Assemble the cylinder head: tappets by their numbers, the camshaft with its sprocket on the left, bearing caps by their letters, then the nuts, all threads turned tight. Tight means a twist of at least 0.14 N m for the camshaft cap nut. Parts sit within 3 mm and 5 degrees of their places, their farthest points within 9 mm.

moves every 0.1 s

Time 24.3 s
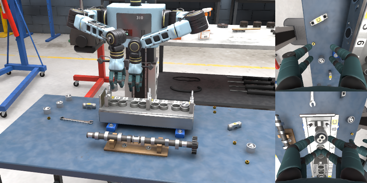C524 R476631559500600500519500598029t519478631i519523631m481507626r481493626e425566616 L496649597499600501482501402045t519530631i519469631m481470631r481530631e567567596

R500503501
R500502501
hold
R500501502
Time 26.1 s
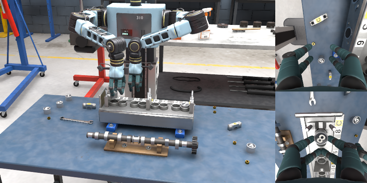C524 R476639558500600500519500598029t519478631i519522631m481506626r481494626e426571615 L496649597500600501482501402045t519530631i519469631m481470631r481530631e567567596

R500514501t500513496i500478492m500497499r500503499
R499511502
R500507501i500479492m500498499r500502499
R499505501
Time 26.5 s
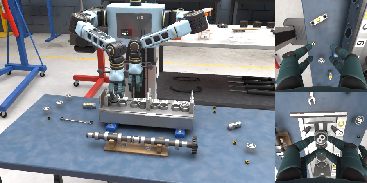C524 R476643558500600500519500598029t519478631i519522631m481507626r481493626e427572615 L496649597500600501482501402045t519530631i519469631m481470631r481530631e567567596

R500504501
R500503502
R500503502
R500503502
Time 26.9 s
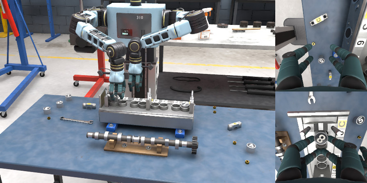C524 R476645558500600500519500598029t519478631i519523631m481507626r481493626e427573615 L496649597500600501482501402045t519530631i519469631m481470631r481530631e567567596

R499505501
R499507501
R500507501
R500507501
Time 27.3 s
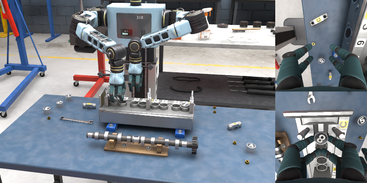C524 R476647558500600500519500598029t519478631i519523631m481507626r481493626e427574615 L496649597500600501482501402045t519530631i519469631m481470631r481530631e567567596

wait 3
Rt500512497i500480493
hold
hold
R500501502t500506498i500490497m500499499r500501499
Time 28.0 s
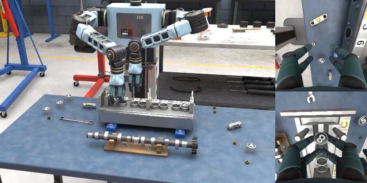C524 R476648558500600500519500598029t519477631i519523631m481507626r481493626e427575615 L496649597500600501482501402045t519530631i519469631m481470631r481530631e567567596

Rt500500499i500501500m500499500r500499500
Rt500498500i500502500m500502500r500498500
Rt500496500i500504500m500504501r500496501
R499500501t500491500i500508500m500516502r500485502
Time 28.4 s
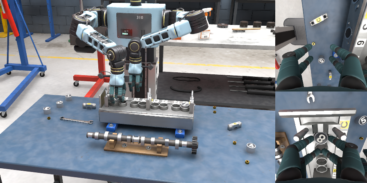C524 R476648558500600500519500598036t519474631i519526631m481509627r481491627e427575615 L496649597499600501482501402045t519530631i519469631m481470631r481530631e567567596

Rt500491500i500509500m500518503r500483503
Rt500494500i500505500m500517503r500484503
Rt500501500i500501500m500513503r500486503
Ri500498500m500514503r500486503
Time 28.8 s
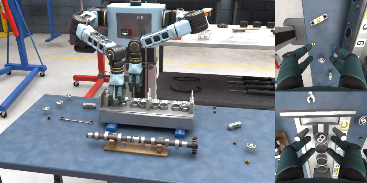C524 R476648558500600500519500598048t519468631i519532631m481525630r481474630e427575615 L496649597499600501482500402045t519530631i519469631m481470631r481530631e567567596

R500495501r500494501
R500487501m500503501r500498501
R500474502
R499465502
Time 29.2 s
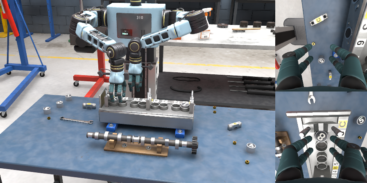C524 R476644558500600500519500598045t519470631i519530631m481531631r481470631e427574615 L496649597499600501482501402045t519530631i519469631m481470631r481530631e567567596

R498456503m500499500e497478502
R496453504e495477503
R492458508e490479504
R486467513e481482507
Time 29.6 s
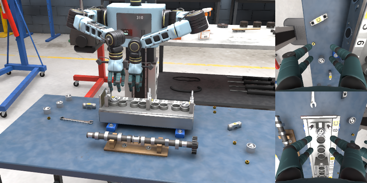C524 R474630559500600499519501598044t519470631i519530631m481530631r481470631e424567616 L496649597499600501482501402045t519530631i519469631m481470631r481530631e567567596

R476478520e469484511 L499500501
R467487527 L497500501
R457494535 L493500502
R450500541 L488500503
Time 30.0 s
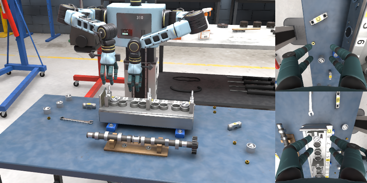C524 R466626566500600499519501598044t519470631i519530631m481530631r481470631e412562621 L495650597499600501482501402045t519530631i519469631m481470631r481530631e566567596

R445505545e440498533 L478501505
R443510547e442500538 L469502507
R443516548501499500500e445504542 L458502509
R443522548e448510545 L451502510
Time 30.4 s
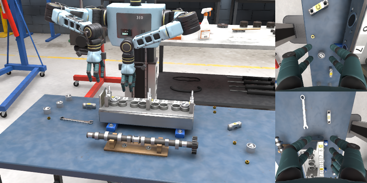C524 R449628579500600499519501598044t519470631i519530631m481530631r481470631e393561632 L487650599500600501482501402045t519530631i519469631m481470631r481530631e558568594

R444525547e453513547 L448503510
R444528547e457516550 L451505510
R445529547e461517554 L459509508
R446529547e465519558 L470514507
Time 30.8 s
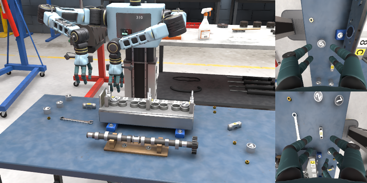C524 R429638596501600499518501598044t519470631i519530631m481530631r481470631e379566648 L469652602500600501482501402045t519530631i519469631m481470631r481530631e543571595

R447529546e471521559 L481519504
R448529545e475522563 L490521503
R451530542 L495519502
R455530539 L499515501
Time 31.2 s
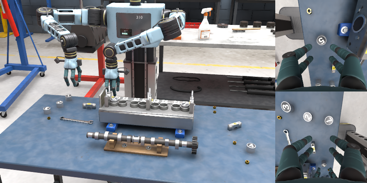C524 R412647609501600499518501598044t519470631i519530631m481530631r481470631e370572668 L465658602500600501482501402045t519530631i519469631m481470631r481530631e537575596

R463530532
R472529526
R481527518 L501501500
R489523511
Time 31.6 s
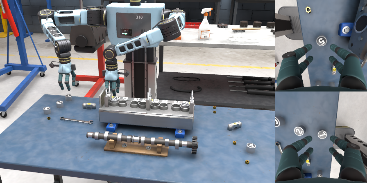C524 R403656617501600500518500598044t519470631i519530631m481530631r481470631e368577681 L465660602500600501482500402045t519530631i519469631m481470631r481530631e536576596

R494517506
R498511503
hold
hold
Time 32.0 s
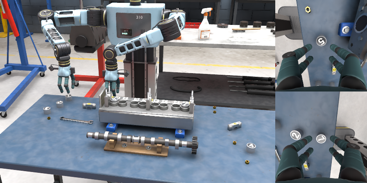C524 R402660618500600500518500598044t519470631i519530631m481530631r481470631e368578681 L465660602500600501482500402045t519530631i519469631m481470631r481530631e536576596

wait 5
R502499500 L502500501
hold
hold
hold
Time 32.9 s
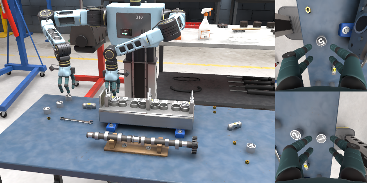C524 R402660618500600500518500598044t519470631i519530631m481530631r481470631e368578681 L465660602500600501482500402045t519530631i519469631m481470631r481530631e536576596

hold
L502506501
L502512500
L502518500
L502519500
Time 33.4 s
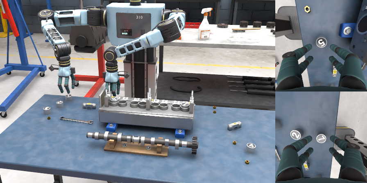C524 R402660618500600500518500598044t519470631i519530631m481530631r481470631e368578681 L466663602500600501482501402045t519530631i519469631m481470631r481530631e536578596

L502519500
L502517501
L502513501
L501509501
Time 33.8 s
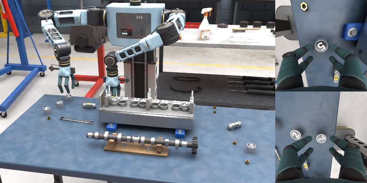C524 R402660618500600500518500598044t519470631i519530631m481530631r481470631e368578681 L466669602500600501482501402045t519530631i519469631m481470631r481530631e535581596

L501505501
hold
L501501501500499500500
hold
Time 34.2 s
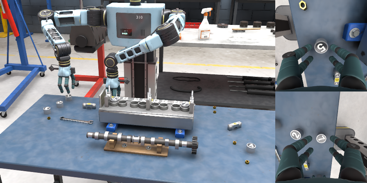C524 R402660618500600500518500598044t519470631i519530631m481530631r481470631e368578681 L466670602500600501482500402045t519530631i519469631m481470631r481530631e535582596

hold
hold
Lt500494500i500506500m500506500r500494500
L501500501t500498500i500503500m500503500r500497500
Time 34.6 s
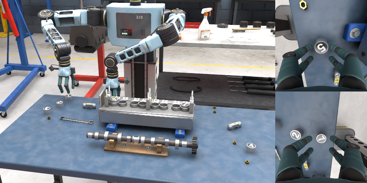C524 R402660618500600500518500598044t519470631i519530631m481530631r481470631e368578681 L466671602500600501483501401040t519528631i519471631m481472631r481528631e535582596

Lt500494498i500509498m500509498r500491498
Lt500495500i500506500m500505500r500495500
Lm500505500r500495500
Lt500502501i500499501m500503501r500497501
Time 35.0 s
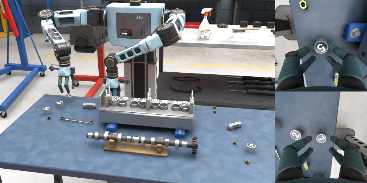C524 R402660618500600500518500598044t519470631i519530631m481530631r481470631e368578681 L466671602500600501483501401032t519524631i519476631m481477631r481523631e535582596

Lt500498500i500504499m500502500r500498500
Lt500494498i500511497m500508498r500492498
Lt500488496i500518494m500514495r500486495
L501497500t500488496i500519494m500515494r500485494
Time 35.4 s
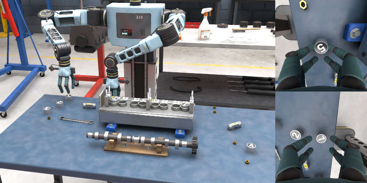C524 R402660618500600500518500598044t519470631i519530631m481530631r481470631e368578681 L466671602500600501483501401030t519523631i519477631m481484629r481516629e535582596

L501493500t500487496i500520493m500512495r500487495
L501486501r500493497
L501478501m500503499r500497499
L501469501
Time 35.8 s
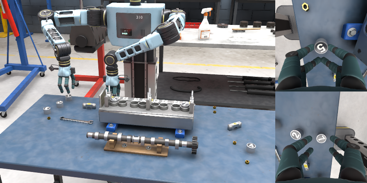C524 R402660618500600500518500598044t519470631i519530631m481530631r481470631e368578681 L466666602500600501483501401029t519523630i519477631m481493626r481507626e535580596

L502461500
L503454499
L504449497
L507448492
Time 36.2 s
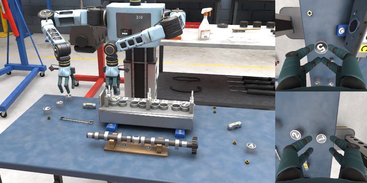C524 R402660618500600500518500598044t519470631i519530631m481530631r481470631e368578681 L466652601499600500483500401029t519523630i519477631m481493626r481507626e538573595

L510450487
L516456480
L520461474
L526467466500501500500
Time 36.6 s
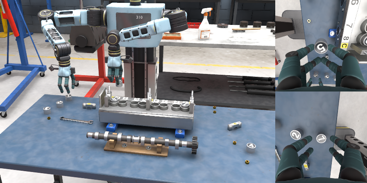C524 R402660618500600500518500598044t519470631i519530631m481530631r481470631e368578681 L471639595499600501483500401029t519523630i519477631m481493626r481507626e545566595

L530472459
L535476453
L538478449
L539479448
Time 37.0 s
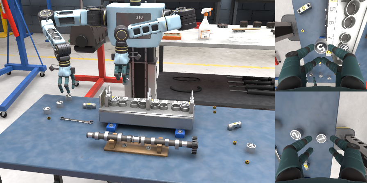C524 R402660618500600500518500598044t519470631i519530631m481530631r481470631e368578681 L480632582499600501482501402029t519523630i519477631m481493626r481507626e555564595

L539480448
L537482450
L535484454
L530490460
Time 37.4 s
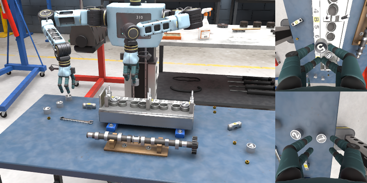C524 R402660618500600500518500598044t519470631i519530631m481530631r481470631e368578681 L492625564499600501482501402029t519523630i519477631m481493626r481507626e562563595

L526496466
L520502474
L516507481
L511510487
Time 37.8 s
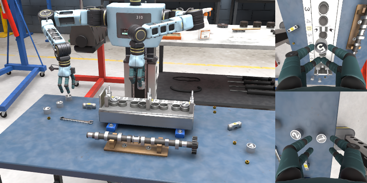C524 R402660618500600500518500598044t519470631i519530631m481530631r481470631e368578681 L498626555499600501482501402029t519523630i519477631m481493626r481507626e564564596

L507512492
L504511497
L502509500
L501507501
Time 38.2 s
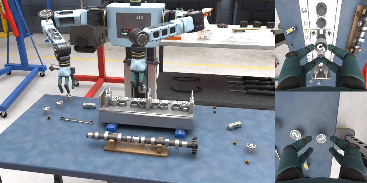C524 R402660618500600500518500598044t519470631i519530631m481530631r481470631e368578681 L500630554500600501482501402029t519523630i519477631m481493626r481507626e564566595

L501505501
L501504501
L501504501
L501503501
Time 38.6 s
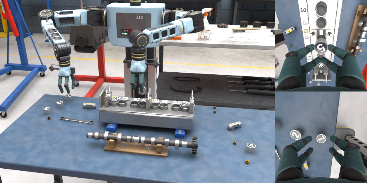C524 R402660618500600500518500598044t519470631i519530631m481530631r481470631e368578681 L500631554500600501482501402029t519523630i519477631m481493626r481507626e564567595

L501503501
hold
L501501501
hold
L501500501
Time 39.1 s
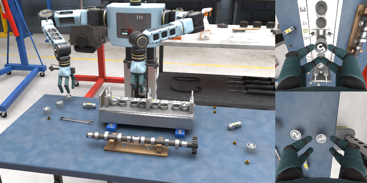C524 R402660618500600500518500598044t519470631i519530631m481530631r481470631e368578681 L499632554500600501482501402029t519523630i519477631m481493626r481507626e564567595

hold
hold
R501505501 L502506501t500483495i500528489m500509496r500491496
R501512501500499500500 L503513501t500482494i500529487m500511495r500489495
R501517502 L503519501t500481494i500530487m500511495r500489495
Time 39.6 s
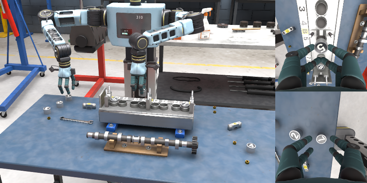C524 R402662618500600500518500598044t519470631i519530631m481530631r481470631e368578681 L500635554499600501482501402029t519522631i519478631m481494626r481506626e564568595

R501519502 L503521501t500482494i500528488m500509496r500491496e498507499
R502519502 L502520501t500483494i500527489m500508496r500492496e497506499
R501517502 L501518502t500484495i500525490m500506497r500494497
R501513501 L501514502t500485496i500524491m500505498r500495498
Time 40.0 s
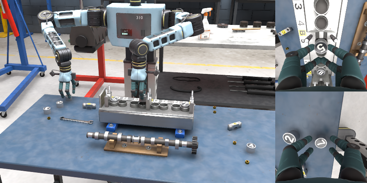C524 R402668618500600500517500598044t519470631i519530631m481530631r481470631e368579678 L500641554500600501482501402029t519522631i519477631m481494626r481506626e563570595

R501509501 L501511501t500486496i500523491
L501507501i500523492m500504498r500496498
R501502501e501503499 L501505500t500487496i500521492m500503498r500497498
Re500503500 L501504501i500520493m500502499r500498499
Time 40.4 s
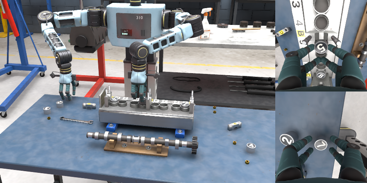C524 R402670618500600500517500599044t519470631i519530631m481530631r481470631e368580677 L500644554500600501482501402029t519522631i519477631m481494626r481506626e563572595

L501503501t500488497
L501503501i500519494m500502500r500499500
L501504501
L501505501t500488497m500501500
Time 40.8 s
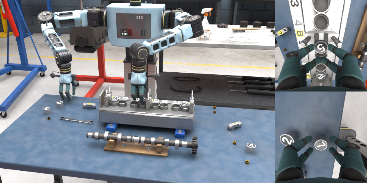C524 R402670618500600500517500598044t519470631i519530631m481530631r481470631e368580677 L500645554500600501482501402029t519522631i519477631m481493627r481507627e563572594

L501507501t500489497i500518494r500499500
L501507501t500491497i500516495m500499500r500501500
L501507501t500492498i500515496m500497501r500502501
L501505501i500514496m500497501r500503501
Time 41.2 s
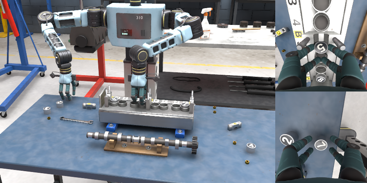C524 R402670618500600500517500598044t519470631i519530631m481530631r481470631e368580677 L500647554500600501482501402030t519523631i519477631m481492627r481508627e562573594

Li500515496r500502501
Lt500491498m500500499r500501500
Li500516495m500501499r500499499
hold
Lt500490497i500517495m500502500r500498499
Rt500506500i500494500m500494500r500506500 Lt500492498i500514496
R501500501t500512500i500488500m500488500r500512500 L501501501t500497499i500505499m500501500r500500501
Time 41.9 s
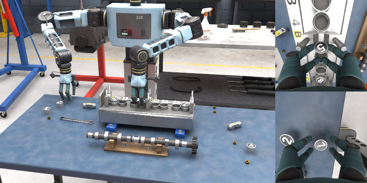C524 R402670618500600500517500598043t519471631i519529631m481530631r481471631e368580677 L500648554500600501482500402030t519523631i519477631m481492627r481508627e562574594

Rt500512500i500488500m500488500r500512500 Lt500501500i500499500m500498500r500502501
Rt500511500i500488500m500488500r500512500 Lt500503500i500497500m500495500r500504501
Rt500503499i500495498m500495498r500506498 L502501501t500505500i500495500m500493500r500506500
Rt500504500i500496500m500496500r500505500 Lt500509500i500491500m500484503r500516502
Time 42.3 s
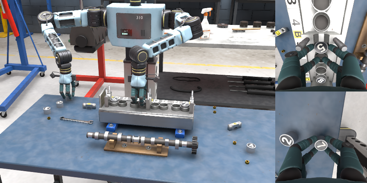C524 R402670618500600500517500598018t519483631i519517631m481517631r481483631e368580677 L500648554500600501482500402034t519525631i519475631m481490627r481510628e562574594

Rt500503499i500495498m500495498r500505498 Lt500509500i500491500m500484504r500516503
Rt500507498i500489496m500489496r500511496 Lt500505500i500496500m500486503r500514503
Rt500509496i500485494m500485494r500515494 Lt500499500i500501500m500484503r500516503
L501500500t500497500m500484503r500517503
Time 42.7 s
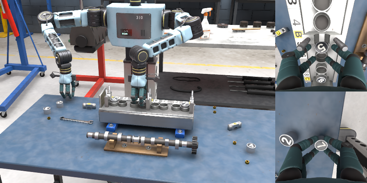C524 R402670618500600500517500598012t519486630i519514630m481514630r481486630e368580677 L500648554499600501482500402049t519533631i519468631m481475630r481521629e563574594

L501496500m500494501r500516503
R501498500 L501488500r500505501
R501496501 L501476502m500502500r500499500
R501492501 L502467502
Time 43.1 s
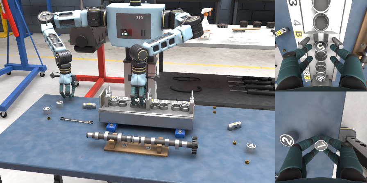C524 R402670618500600500517500598010t519487629i519513630m481513630r481487630e368580678 L500645554500600501482500402045t519531631i519469632m481469631r481533632e563572594

R502487500 L503459502r500497500
R504482499i500487495m500487495r500514494 L504455502r500498500
R508475496 L508458505
R512469493t499508497i500486494m500486494r500516493 L514465508
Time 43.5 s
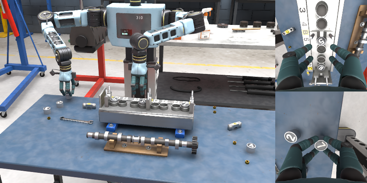C524 R403666617500600500517500598010t519487629i519513630m481513630r481487630e368580679 L501633554499600500482500402045t519531631i519469632m481470631r481531632e565567595

R518463488 L524476513
R525460483 L534485518
R533459476 L545493523
R540460471 L553498527
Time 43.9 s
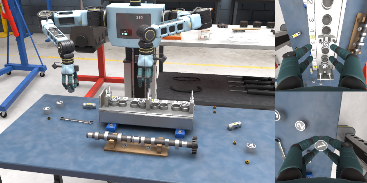C524 R408656613500600500517500598010t519487629i519513630m481513630r481487630e369577674 L508626558499600500482500402045t519530631i519469632m481470631r481530632e575564599

R545461467 L559503530e555499527
R549462464 L562508533
R552462462e523480442 L563514534
R553463462e529479442 L563520534
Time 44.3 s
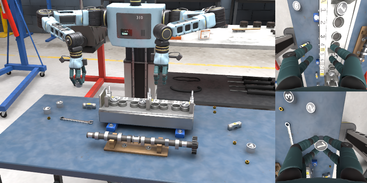C524 R424642601500600500517500598010t519487629i519513630m481513630r481487630e373573657 L528628568499600500482500402045t519530631i519469632m481470631r481530632e594564608

R554463461 L562525533
R554464461 L561529532
R554465460 L559532532
R555468460 L557533531
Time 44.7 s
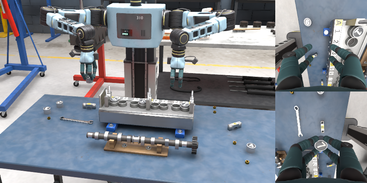C524 R438632590500600500517500598010t519487629i519513630m481513630r481487630e384567640 L545635576499600500482500402045t519530631i519469632m481470631r481530632e609571623

R555473459e551488455 L552535529
R556478459e556489458 L546536526
R556484459 L537537522
R555490459 L528537517
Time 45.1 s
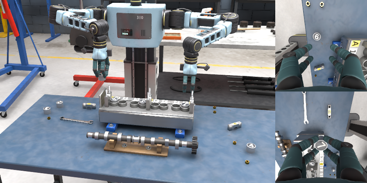C524 R458623575500600501517499598010t519487629i519513630m481513630r481487630e401563626 L563648586499600501482500402045t519530631i519469632m481470631r481530632e617577638

R551497461 L519534511
R547504465 L511530507
R539512470 L505523504
R532519476 L502515503
